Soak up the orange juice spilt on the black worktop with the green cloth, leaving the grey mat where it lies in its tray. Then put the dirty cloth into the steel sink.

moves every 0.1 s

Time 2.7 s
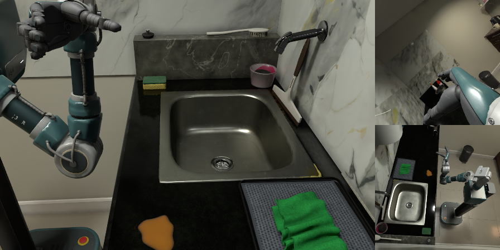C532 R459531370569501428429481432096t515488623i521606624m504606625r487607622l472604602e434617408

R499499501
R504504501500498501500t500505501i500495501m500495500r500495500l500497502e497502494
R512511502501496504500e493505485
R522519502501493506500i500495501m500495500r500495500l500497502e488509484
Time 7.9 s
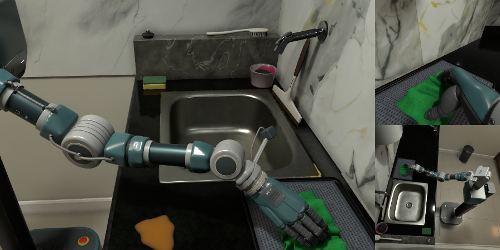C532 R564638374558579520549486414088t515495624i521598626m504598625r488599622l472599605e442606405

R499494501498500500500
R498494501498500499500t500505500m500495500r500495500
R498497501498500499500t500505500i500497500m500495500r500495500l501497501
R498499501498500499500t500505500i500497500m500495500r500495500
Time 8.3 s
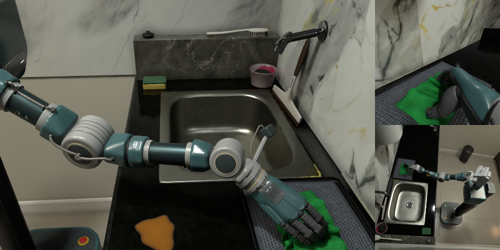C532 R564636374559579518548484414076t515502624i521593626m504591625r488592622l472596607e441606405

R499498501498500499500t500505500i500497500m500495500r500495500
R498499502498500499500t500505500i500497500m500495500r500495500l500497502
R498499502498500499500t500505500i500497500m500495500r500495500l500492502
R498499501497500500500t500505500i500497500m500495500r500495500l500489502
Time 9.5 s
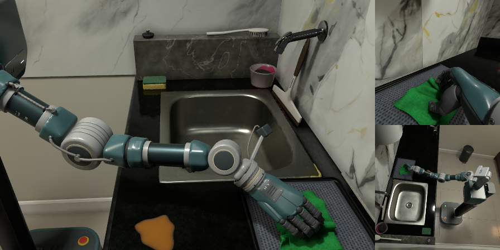C532 R564636374561579510548474416045t515517624i521582626m504573625r488574622l473578609e440608406

R499499501496501499500t500504500i500496500m500495500r500495500l500495500
R498499502496501499500t500504500i500495500m500495500r500495500l500495500
R498499502496501499500t500504500i500495500m500495500r500495500l500495500
R498499502496500500500t500504500i500494500m500495500r500495500l500495500
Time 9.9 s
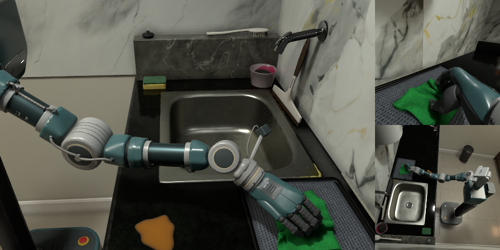C532 R564636374562579505546469417035t516521624i521576626m504567625r488568622l473572609e440609407

R498500502495500500500t499504500i500494500m500495500r500495500l500495500
R498499502494501500500t499504500i500494500m500495500r500495500l500495500
R498499502494501500500t500505500i500494500m500495500r500495500l500495500
R498500502494501500500t500505500i500493500m500495500r500494500l500495500
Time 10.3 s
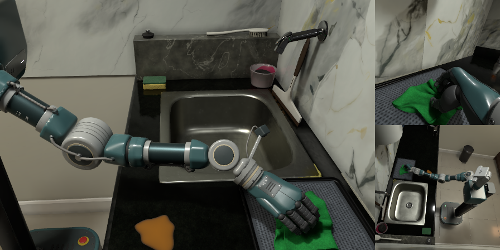C532 R564636375561579498546463419024t515526625i521568626m504561626r488562622l473566609e440609407

R498500501493502500500t500505500i500493500m500494500r500494500l500495500
R499500502492502500500t500505500i500493500m500494500r500494500l500495500
R499499502492502501500t500505500i500493500m500494500r500494500l500495500
R499499502493502501500t500506500i500493500m500494500r500494499l500495500
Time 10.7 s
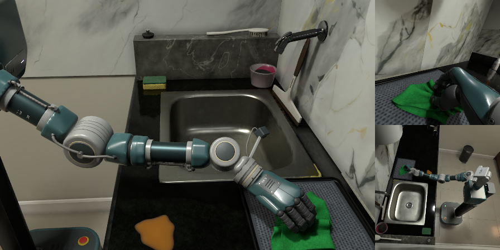C532 R564637375560579489544455422012t515531625i521560626m504556626r488555622l472560609e440609408

R498499501494502501500t500506499i500493499m500493499r500494499l500495500
R498499501t499507500i500493500m500493499r500494499l500495500
R498499501498501500500t499507499i500494499m500492498r500494500l500495500
R498499501499501500500t499508499i500494499m500495498l500495500
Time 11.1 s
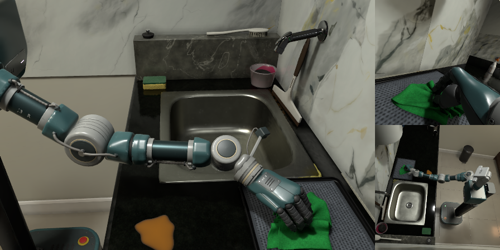C532 R564637375560579484543452424004t516534626i521553626m504553627r487550622l472554609e441608409

R498499501t499506499i500497499l500495500
R498494501t500517495i500493498m501493496
R497487501t502528488i499488494m501489494
R496478501t503534483i498483492m501487494
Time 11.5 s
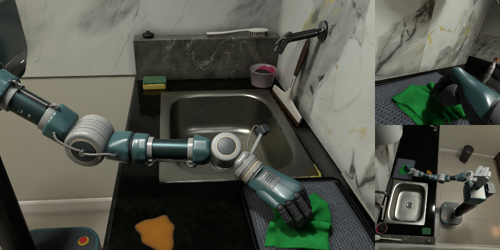C532 R564635375559579484543452424000t515541624i521550625m504547624r487548622l472550609e441608409

R496471501
R495463501t504527486
R493459501500501500500
R486456501
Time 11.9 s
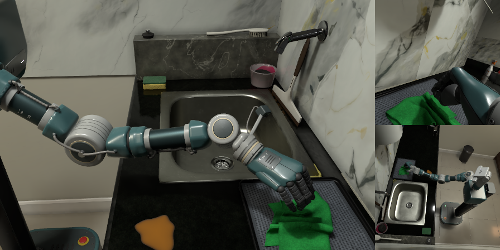C532 R562620374559579483542452423000t515546622i522551626m503544624r487547622l472549609e440609410

R477457500500501500500
R464464499500501500500t504522489i497485492m501499497r500504500l500503500
R455474498500502500500
R450484498500502500500t503516493i497489495m501500499l500503500
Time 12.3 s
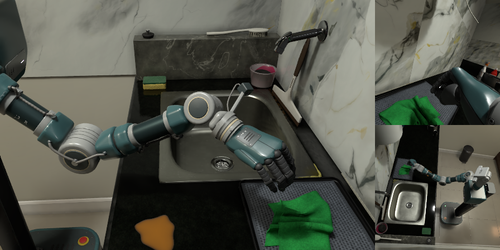C532 R547607374559579482541452422000t515552620i525545623m503547623r487550622l472552609e435616412

R450489498500502500500t501505498i496497499m501499500
R454492499500502500500t500494502i497502502m501501501
R459493499500502500500t500490503i499501501m500501501e479518496
R466494499t500491502i500501500e482514489
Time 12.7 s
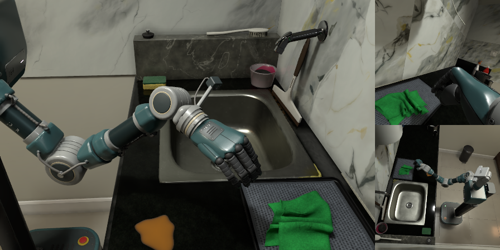C532 R530604373559579481539452421000t514551620i522549625m504548625r487551622l472553609e425626412

R473495498500501500500t499491501e486510483
R484497500i501502501m500502501e492505486
R494499501t498492502
Rt498492502i501503501
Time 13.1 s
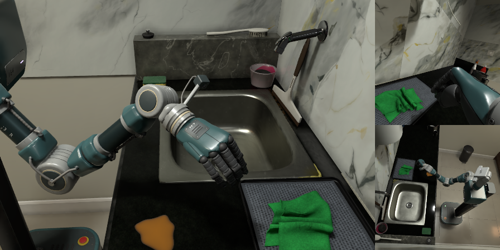C532 R525603373559579481538452421000t514549619i523548625m504547624r487551622l472553609e421629407

Ri501503501
Rt497491501
R504501501502500500500t497487503i502508503m499508503r500504501l499504501
R515506501506501500500t496473504i504523504m498525505r499521503l497517503
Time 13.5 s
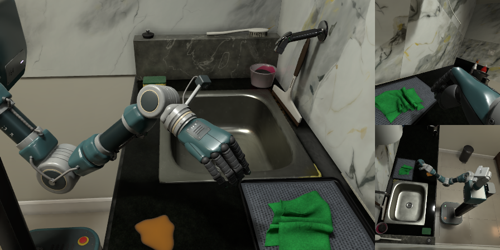C532 R525603373559579481538453421000t515547618i524551626m504547624r487552622l472553609e421628407

R527511501510501499500t495453504i504542502m498544505r499540501l498537500
R534514502512502499500t499458501i500542499m500543499r500542498l501535497
R536515502513502499500t502472499i500530497l503526494
R537515503513501499500t502486499i498516497m502513497l502513495
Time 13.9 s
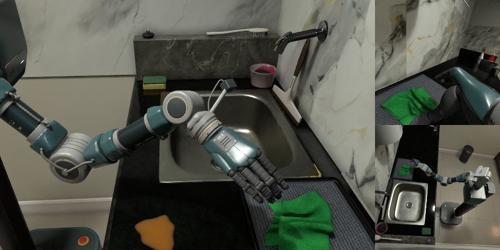C532 R540610374559580494536467413082t512498622i526593628m503597626r487597622l471594608e429622410

R537515502513501499500t502495500i497512497l501507497
R536515502513502499500t501498501
R532513502512502499500t501499501m500500499
R526511501510501499500t501500501i499501500l500501500
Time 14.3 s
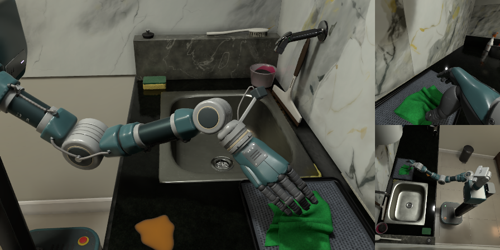C532 R553615374560580506534481408092t513494623i523603625m504599626r487599621l472599605e438612410

R517506501507501499500i499499500
R507502500
R500499501t501501501i498497500
Ri499497500
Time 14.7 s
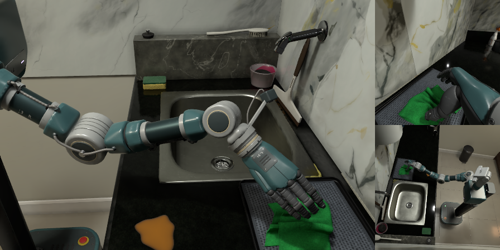C532 R558617374560579510533486407090t514494624i521600626m503598625r487599621l472598606e441608410

hold
R499501501
R502509501
R504517502
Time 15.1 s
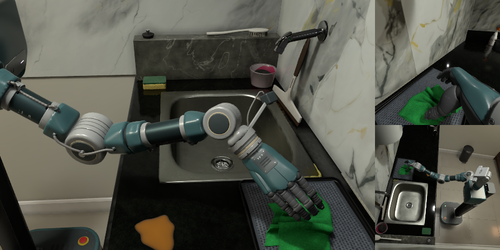C532 R558619375560579510533486407089t515495625i521598626m503598625r487599621l472598606e441608410

R505523502
R505525502
R504524502
R502521502
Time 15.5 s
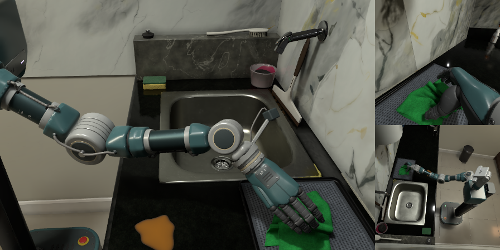C532 R561629375560579510533486407089t515495625i521598626m503598625r487599621l472598606e441608410

R501519501
R499519501
R499516501
R499512501
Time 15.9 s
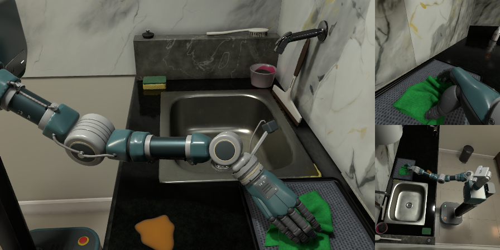C532 R561637375560579510533486407089t515495625i521598626m503598625r487599621l472598606e441608409

R499505501
R498501501
hold
hold
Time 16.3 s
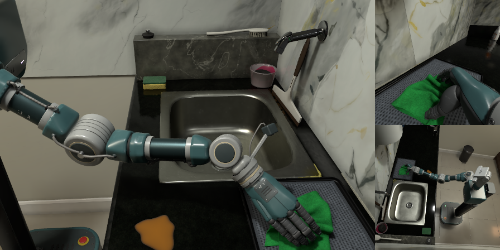C532 R561638375561579510533486407089t515495625i521598626m503598625r487599621l472598606e441608409

hold
R499501501
R499503501
R498503501t500500499
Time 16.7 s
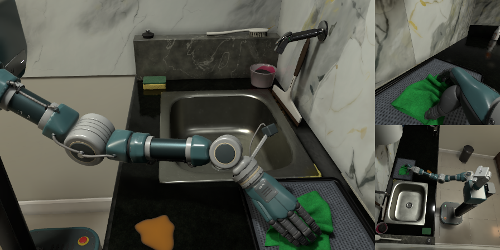C532 R562638375561579510533486407089t515495625i521598626m503598625r487599621l472598606e441608409

hold
hold
hold
hold
